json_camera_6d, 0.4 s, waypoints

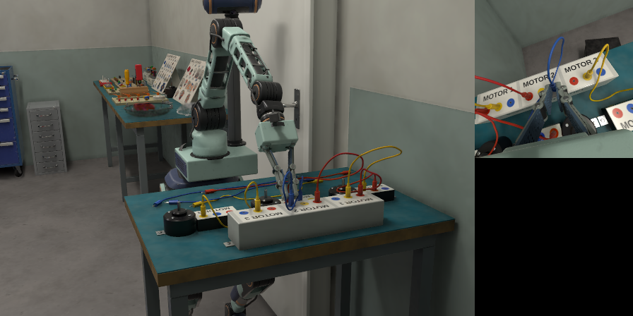R 127 81 1266, 18 91 -38, -97 9 -24, 11. Base. Camera 1333, -2 -96 -26
{"arm": {"position": [0.127, 0.081, 1.266], "rotation": [0.181, -0.414, -0.892, -0.968, 0.088, -0.237], "gripper": 0.011}, "base": [0.000, 0.000, 0.000]}

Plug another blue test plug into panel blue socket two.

{"arm": {"position": [0.127, 0.097, 1.272], "rotation": [0.186, -0.392, -0.901, -0.968, 0.086, -0.237], "gripper": 0.000}, "base": [0.000, 0.000, 0.000]}
